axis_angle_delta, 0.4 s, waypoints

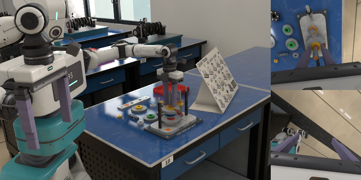R 333 -384 398, 0 0 -100, 0 -100 0, 128. L 407 443 132, 0 0 -100, 88 -47 0, 40. Base. Camera 769 -944 731, -34 88 -34, 94 34 -6

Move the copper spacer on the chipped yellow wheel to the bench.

right position: 0.0 0.0 0.0
left position: 0.0 0.0 -0.5; rotation: 0.72 -0.68 0.17 0.1; gripper: 1.6
base: 0.0 0.0 0.0
